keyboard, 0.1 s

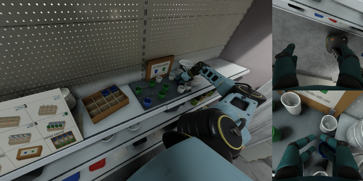R 361 476 641, -30 81 51, 69 -18 70, 12, tips 18 -14 131, 19 14 131, -19 14 131, -19 -14 131. L -522 418 -162, 0 100 0, 74 0 67, 112, tips 19 66 131, 19 -66 131, -19 -66 131, -19 66 131. Base. Head -42 43. Camera 543, 0 69 73, 100 0 0

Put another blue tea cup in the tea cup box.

R> x5 middle 0 -2 -2 ring 0 2 -1
